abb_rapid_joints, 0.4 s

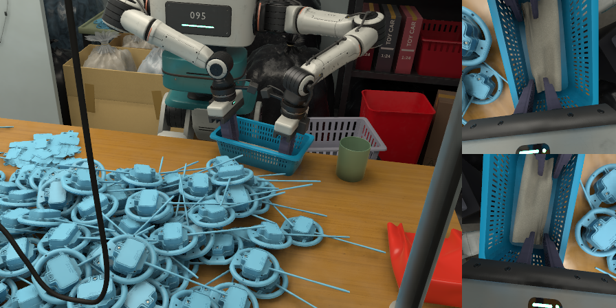R joints 103 -11 -112 80 -71 59 11, 389 158 20, 0 17 -99, 96 -28 -5, 22. L joints 104 60 -116 102 100 -76 -68, 433 307 19, -8 -7 -100, -95 30 5, 23. Torso joints 242. Camera 1611 334 749, -85 -13 -52, -17 99 3
T_ROB_R: MoveAbsJ [102.9,-10.8,-112.0,79.6,-70.6,59.3,10.7], vmax, fine, tool0;
T_ROB_R: g_MoveTo 21.9;
T_ROB_L: MoveAbsJ [104.0,59.5,-115.5,102.4,100.1,-76.4,-67.7], vmax, fine, tool0;
T_ROB_L: g_MoveTo 23.0;
Set_torso [241.7];

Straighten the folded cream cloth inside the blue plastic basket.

T_ROB_R: MoveAbsJ [102.8,-11.1,-112.4,79.7,-70.9,59.1,11.0], vmax, fine, tool0;
T_ROB_R: g_MoveTo 12.1;
T_ROB_L: MoveAbsJ [103.7,59.7,-115.7,102.4,100.0,-76.0,-67.9], vmax, fine, tool0;
T_ROB_L: g_MoveTo 16.5;
